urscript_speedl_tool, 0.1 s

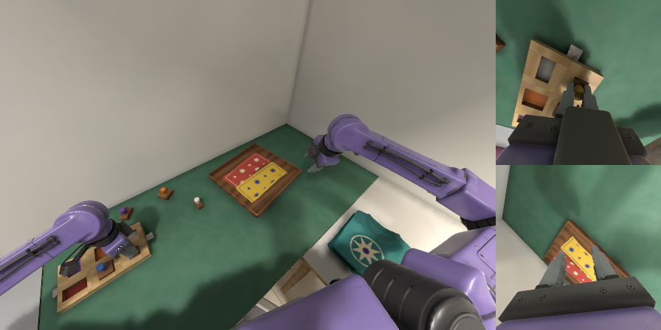R 234 433 435, -8 91 40, 9 41 -91, 49. L -379 573 175, 0 100 0, 82 0 -57, 19. Base. Camera 618, 0 72 70, 100 0 0

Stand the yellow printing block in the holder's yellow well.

speedl(in_tool([0.000, 0.000, 0.000, 0.00, 0.00, 0.00]), a=5) # right
rq_move(123) # right
speedl(in_tool([0.000, 0.001, 0.005, 0.00, 0.00, -0.04]), a=5) # left
rq_move(255) # left
set_base([0.000, 0.000, 0.00])
